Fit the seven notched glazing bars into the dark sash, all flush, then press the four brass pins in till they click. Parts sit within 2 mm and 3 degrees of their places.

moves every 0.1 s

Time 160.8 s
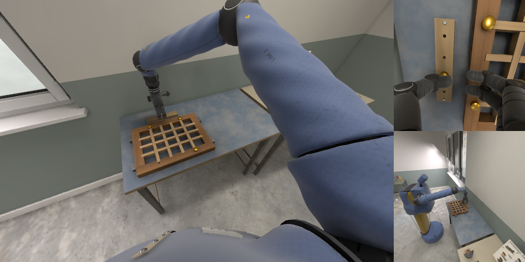C547 R436648418500600498541498409026t500475658i515523660m485523660e524519372 E495547

R482507520
R489507511
R495503504
hold
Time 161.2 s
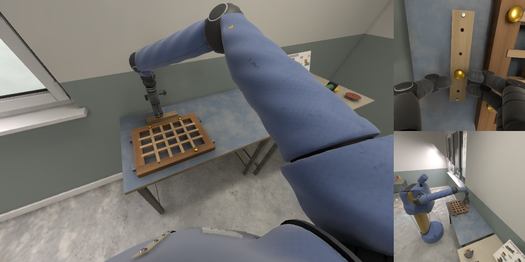C547 R429651425500600499541499409026t500475658i515523660m485523660e517523371 E495547

R500499499
hold
R500500499
R500505500
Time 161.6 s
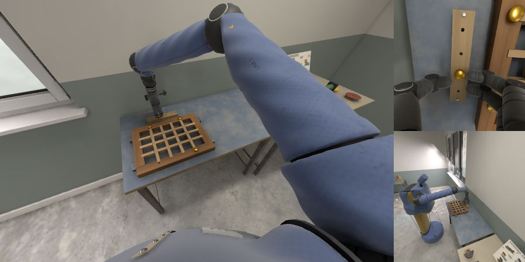C547 R429651426500600500541500409026t500475658i515523660m485523660e517523371 E495547

R500510501
R500514500
R500513499
R500511499
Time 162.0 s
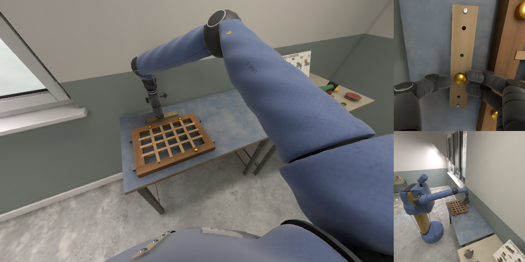C547 R429656426500600500541500409026t500475658i515523660m485523660e516527372 E495547

R499509499
hold
Rm500500501
R500501499i500500501
hold
Rt500504500i500497501m500497501
